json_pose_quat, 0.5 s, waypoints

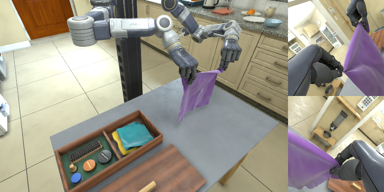R 586 -84 269, 19 2 -98, 98 8 19, 0, tips 15 40 126, 24 48 125, 9 51 127, -10 43 56, -22 42 51. L 588 138 259, 34 -44 -83, -51 66 -55, 0, tips 16 -44 125, 25 -53 126, 5 -45 125, -10 -43 56, -22 -42 51. Base. Camera 954 -519 654, -65 39 -65, 53 85 -3
{"right": {"position": [0.586, -0.084, 0.269], "rotation": [0.065, 0.673, 0.733, 0.072], "gripper": 0.000, "thumb": [0.015, 0.040, 0.126], "index": [0.024, 0.048, 0.125], "middle": [0.009, 0.051, 0.127], "ring": [-0.010, 0.043, 0.056], "little": [-0.022, 0.042, 0.051]}, "left": {"position": [0.588, 0.138, 0.259], "rotation": [0.092, -0.307, 0.907, -0.274], "gripper": 0.000, "thumb": [0.016, -0.044, 0.125], "index": [0.025, -0.053, 0.126], "middle": [0.005, -0.045, 0.125], "ring": [-0.010, -0.043, 0.056], "little": [-0.022, -0.042, 0.051]}, "base": [0.000, 0.000, 0.000]}

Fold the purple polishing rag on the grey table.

{"right": {"position": [0.601, -0.084, 0.263], "rotation": [0.058, 0.674, 0.733, 0.068], "thumb": [0.016, 0.059, 0.118], "index": [0.021, 0.040, 0.121], "middle": [0.006, 0.040, 0.121], "ring": [-0.010, 0.044, 0.055], "little": [-0.021, 0.041, 0.052]}, "left": {"position": [0.602, 0.137, 0.252], "rotation": [0.089, -0.286, 0.910, -0.287], "thumb": [0.016, -0.059, 0.119], "index": [0.022, -0.044, 0.123], "middle": [0.005, -0.041, 0.122], "little": [-0.021, -0.041, 0.051]}}
